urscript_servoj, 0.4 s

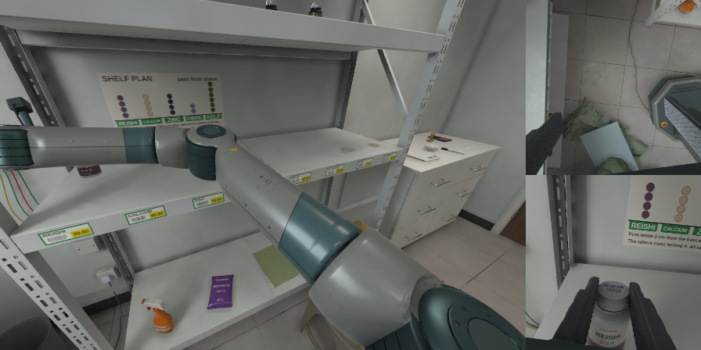R joints 102 3 -91 68 29 -82 -94, 900 6 915, 93 -24 -28, -27 -96 -5, 37. L joints -18 146 19 48 138 -115 -11, 504 552 1104, 0 0 -100, 0 -100 0, 128. Torso joints 602. Base. Head -40 28. Camera 126 -56 1106, 68 -57 -46, -64 -77 0
servoj([1.7868, 0.0477, -1.5839, 1.1927, 0.4983, -1.4325, -1.6324]) # right
rq_move(181) # right
servoj([-0.3213, 2.5442, 0.3325, 0.8432, 2.4034, -2.0111, -0.1917]) # left
rq_move(0) # left
set_torso([0.602])
set_base([0.000, 0.000, 0.0000])
set_head([-0.6997, 0.4803])

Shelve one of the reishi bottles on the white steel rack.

servoj([1.7175, -0.0818, -1.6506, 0.9418, 0.3924, -1.2938, -1.6376]) # right
rq_move(255) # right
servoj([-0.3195, 2.5449, 0.3329, 0.8453, 2.4047, -2.0118, -0.1894]) # left
set_base([0.000, 0.000, 0.0001])
